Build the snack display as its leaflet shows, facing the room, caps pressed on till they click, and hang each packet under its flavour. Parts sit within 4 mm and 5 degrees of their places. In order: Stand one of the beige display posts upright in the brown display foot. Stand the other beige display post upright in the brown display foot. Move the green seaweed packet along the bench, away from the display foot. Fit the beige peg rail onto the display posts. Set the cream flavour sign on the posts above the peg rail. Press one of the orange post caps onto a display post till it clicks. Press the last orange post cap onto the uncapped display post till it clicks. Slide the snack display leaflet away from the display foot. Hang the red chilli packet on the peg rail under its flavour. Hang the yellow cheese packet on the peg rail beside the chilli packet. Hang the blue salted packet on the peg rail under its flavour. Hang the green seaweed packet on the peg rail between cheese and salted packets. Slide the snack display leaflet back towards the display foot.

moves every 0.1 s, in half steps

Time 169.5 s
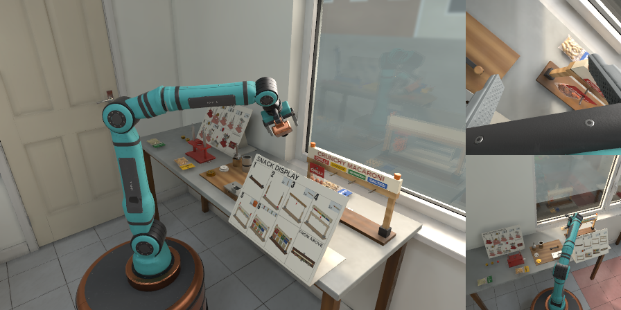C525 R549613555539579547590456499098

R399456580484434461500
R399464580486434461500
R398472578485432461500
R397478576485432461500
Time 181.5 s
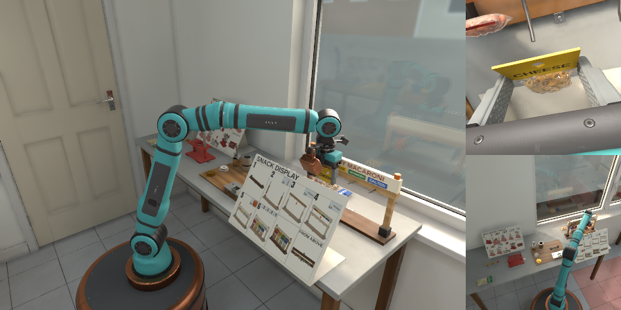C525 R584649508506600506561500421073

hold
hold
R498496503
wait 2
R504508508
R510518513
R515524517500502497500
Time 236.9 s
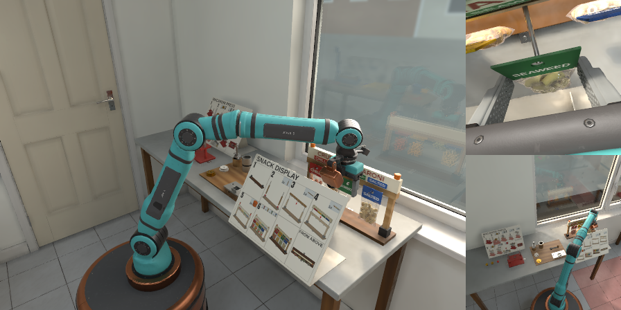C525 R600654495509599507561500421073

R508504509507500490500
R508504509509500489500
R508504509509500489500
R508502509509500489500
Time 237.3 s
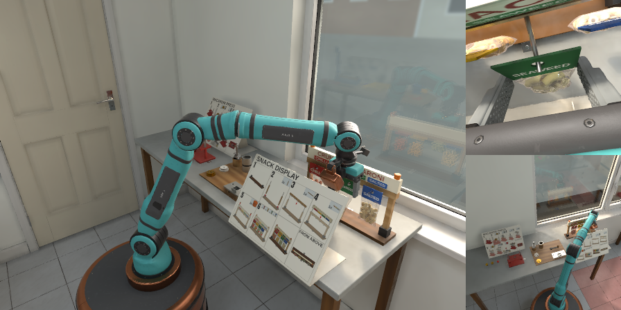C525 R602655496515598511561500421073

R507500508509500489500
R505498509509500489500
R505498509509500489500
R505500509509500489500
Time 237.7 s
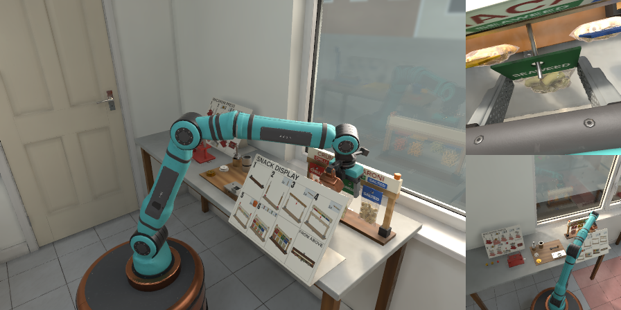C525 R603656497520597516561500421073

R507500508507500488500
R507500508509502489500
R507500508509502489500
R507500508509500489500
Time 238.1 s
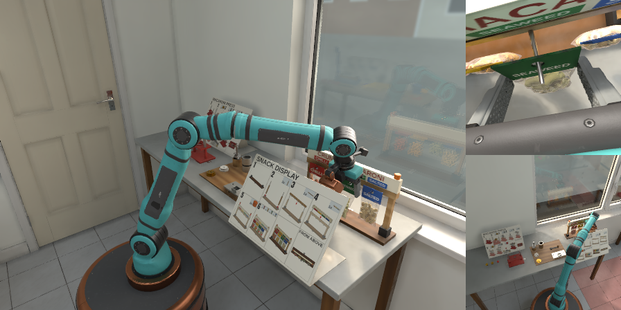C525 R604656498526594520561500420073

R507498508507500488500
hold
hold
R499496502501500498500
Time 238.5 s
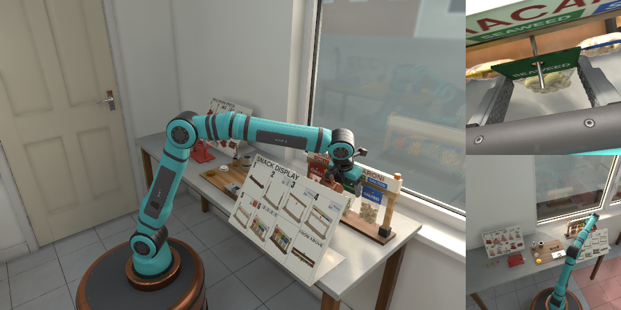C525 R606657499531592523561500420073

hold
hold
hold
R497498500500500500510
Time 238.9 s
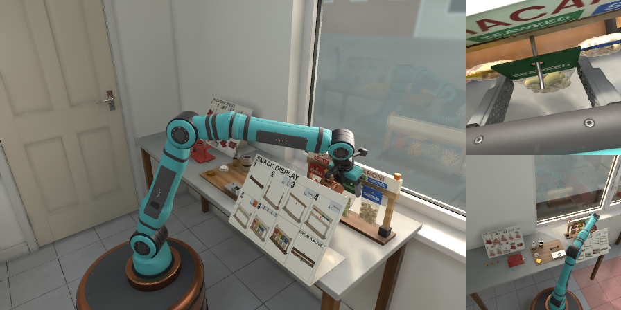C525 R606656499531592523561500421073

R497498500500500500509
hold
hold
R496492502
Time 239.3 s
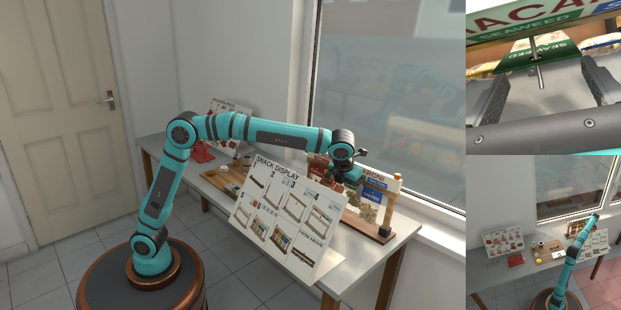C525 R606657499531592523561500420082

R490472497
R482450491
R474434491496494499500
R469432494492488501500
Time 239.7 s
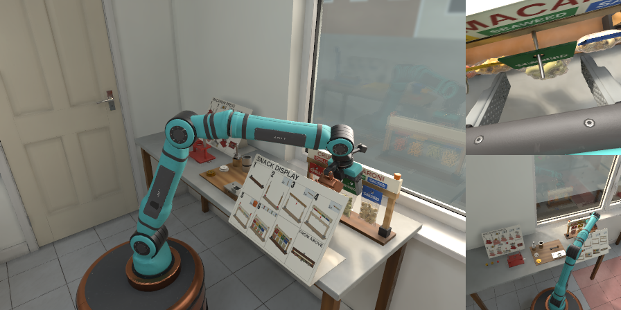C525 R604651498531592523561500421082

R466438502482478504500
R465444505477468507500
R462446507472462508500
R462446506471460508500
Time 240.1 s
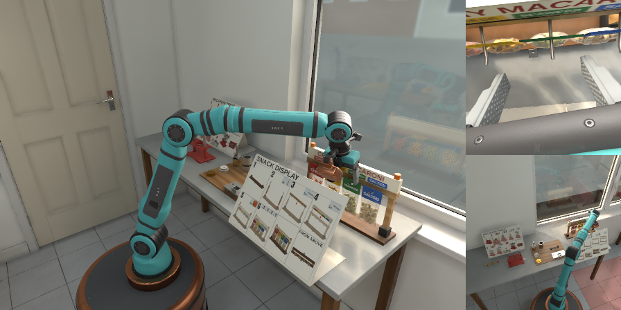C525 R599642498525595517572493431082

R462446506470460509500
R462446508472458511500
R463448508471458512500
R464450507473458513500
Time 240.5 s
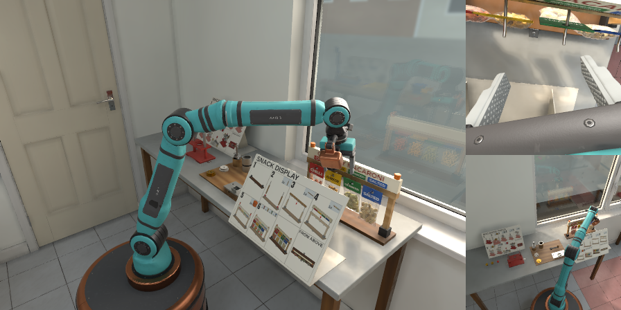C525 R593634499517598507586488451082

R463452507473458513500
R461452508473458513500
R460454508473458513500
R460454507473458513500
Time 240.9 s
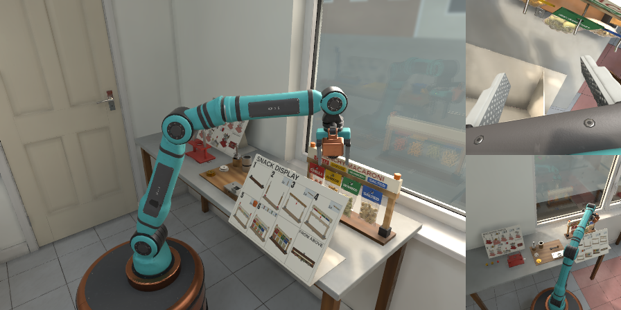C525 R587627500510599495596489474082

R459456509473458516500
R459458508473460516500
R457460508474460516500
R457462510473460516500
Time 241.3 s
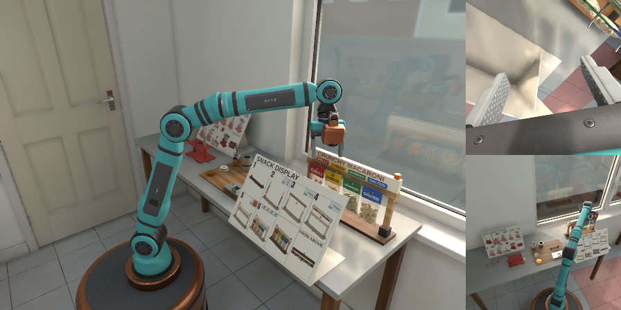C525 R582621501505598482600495497082

R454464507472460519500
R454466507473460519500
R453470504474460520500
R451472501473460520500
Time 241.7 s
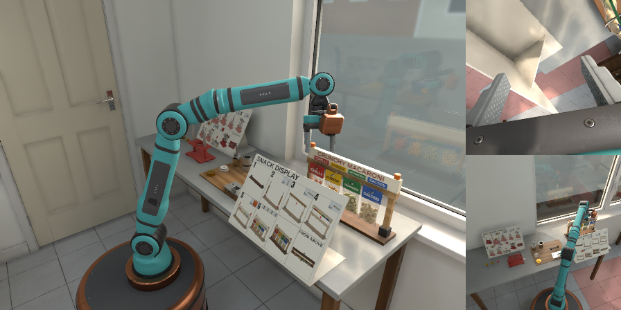C525 R575616502500595469598506520082

R449474500474460519500
R449478499472462520500
R447482496473462521500
R445486493472462524500
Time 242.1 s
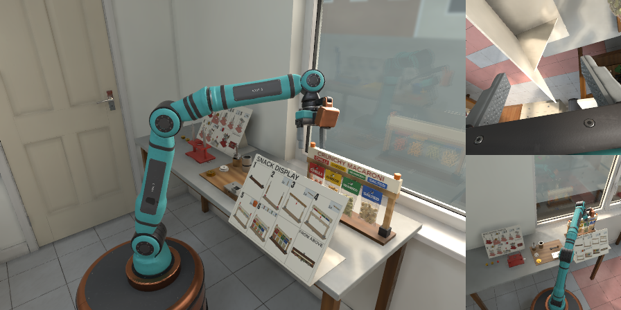C525 R567613501498589455590521538082

R445492487472464525500
R446496483471466524500
R450506480471466525500
R454516475474470524500
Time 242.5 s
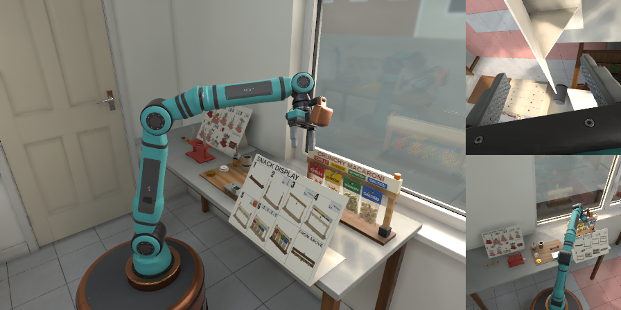C525 R559612499497581441577539550082

R462540466481478519500
R468558458
R476562459
R480554467
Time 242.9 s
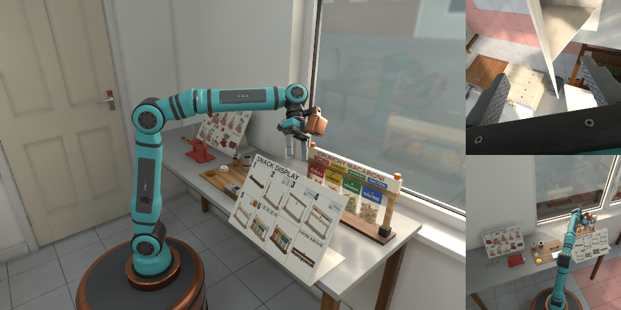C525 R554620493497575434569549553082

R488534480
hold
R495504496500500500500
hold
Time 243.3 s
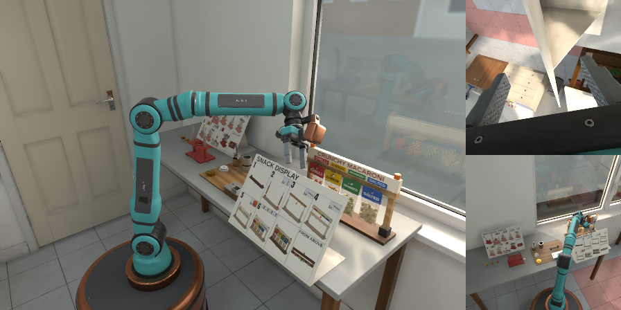C525 R553624490497575434569549553082

hold
hold
hold
hold
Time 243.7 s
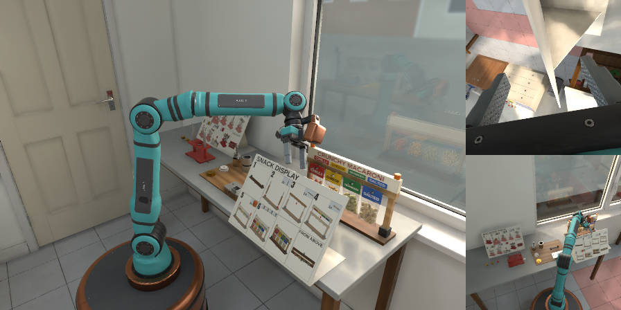C525 R553625490497575434569550553082

hold
hold
hold
hold
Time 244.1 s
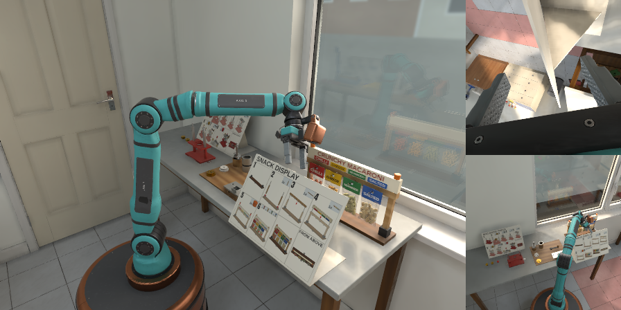C525 R553625490497575434569550553082

hold
hold
hold
hold
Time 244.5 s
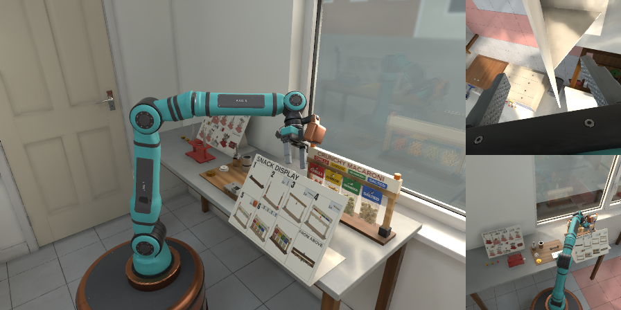C525 R553625490497575434569550553082

hold
hold
hold
hold
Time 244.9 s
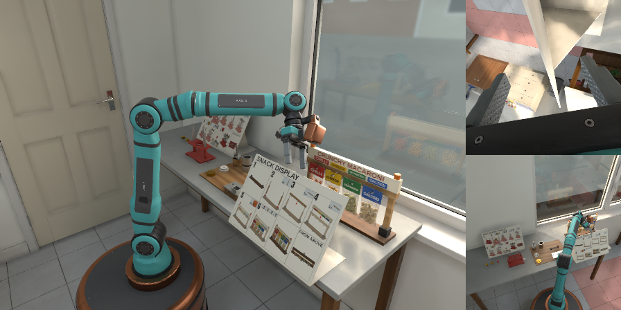C525 R553625490497575434569550553082

hold
hold
hold
hold
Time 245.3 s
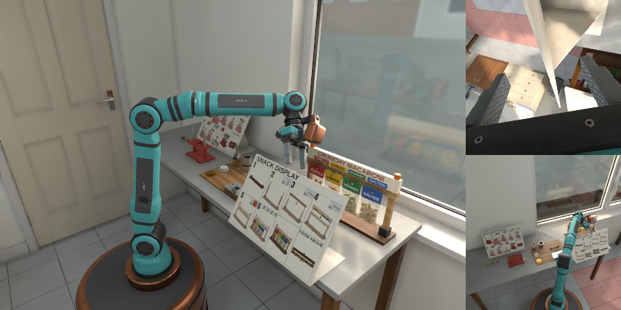C525 R553625490497575434569550553082

hold
hold
hold
hold
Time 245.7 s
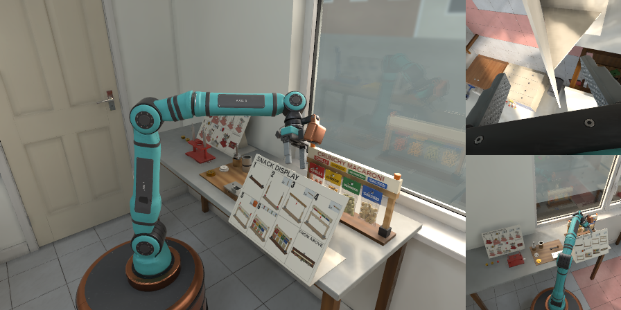C525 R553625490497575434569550553082

hold
hold
hold
hold
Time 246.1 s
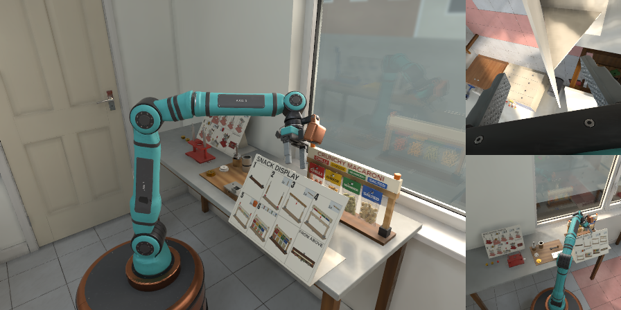C525 R553625490497575434569550553082

hold
hold
hold
hold
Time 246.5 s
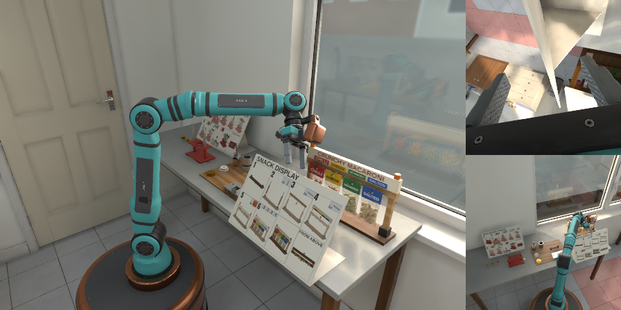C525 R553625490497575434569550553082

hold
hold
hold
hold
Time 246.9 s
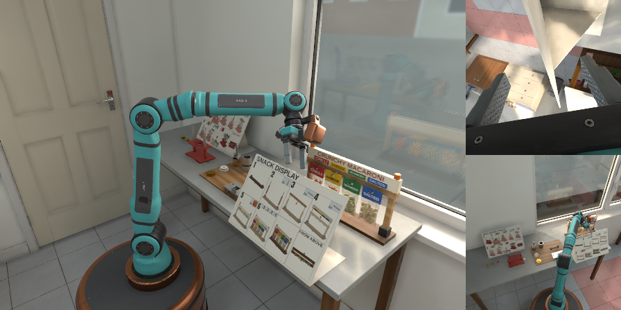C525 R553625490497575434569550553082

hold
hold
hold
hold
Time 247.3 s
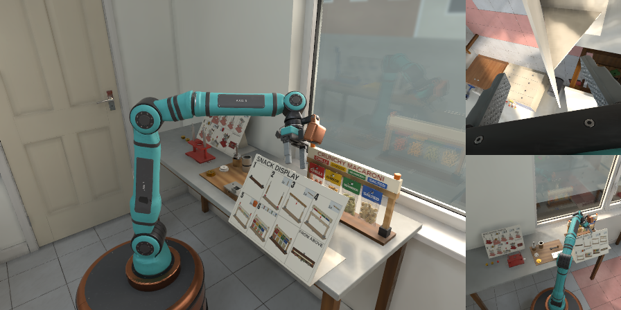C525 R553625490497575434569550553082

R496506499500500500460
R495516494500500500460
R490526487500500500462
R489532481
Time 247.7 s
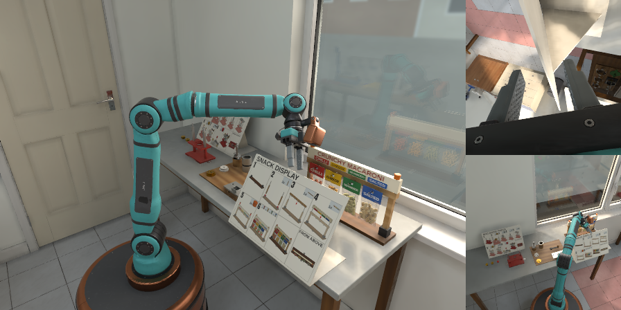C525 R552627489497575434568550553040

R488532480
R489530481
R491520488
hold
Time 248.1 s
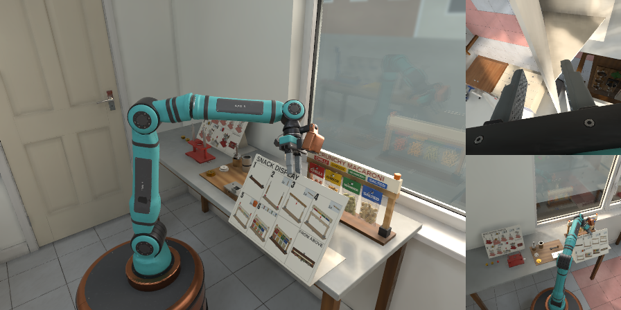C525 R551632486497575434568550553040

hold
hold
hold
R497498500500500500460
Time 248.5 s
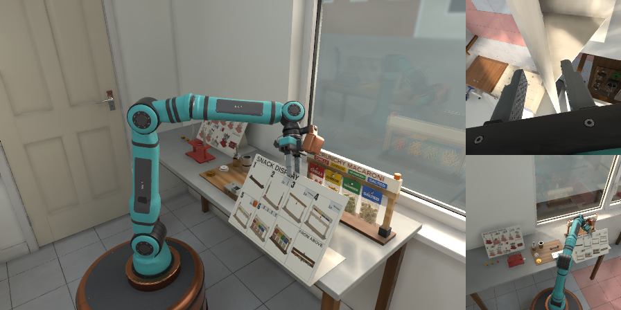C525 R551633486497575434568550553040

hold
hold
hold
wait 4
R500496503
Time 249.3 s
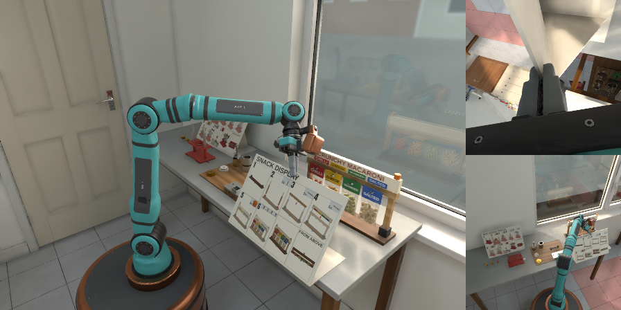C525 R551633486496575434569550553002

R513496513
R527496524
R540496536
R547498541
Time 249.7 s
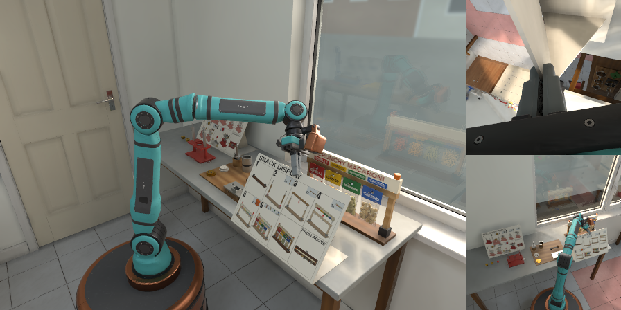C525 R554633488496575434569550553002

R550496544
R549496541
R551496542
R550496544
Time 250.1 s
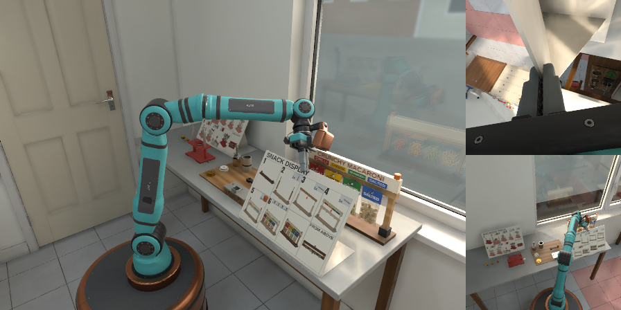C525 R562633495496575434569550553002

R546498538
R538498532
R526496522
hold
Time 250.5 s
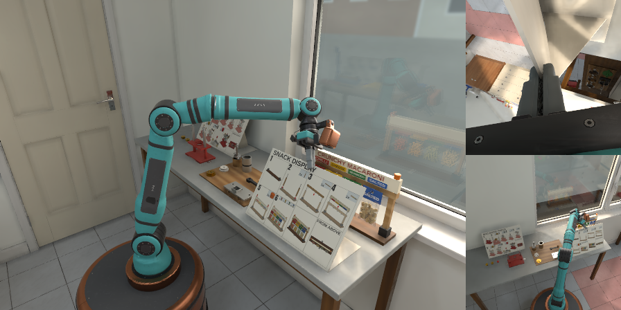C525 R569633500496575434568550553002

hold
hold
hold
R497498500500500500535
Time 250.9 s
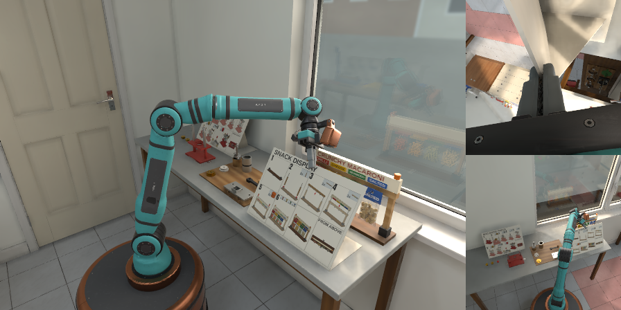C525 R570633501497575434569550553002

hold
hold
hold
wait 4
R498488509
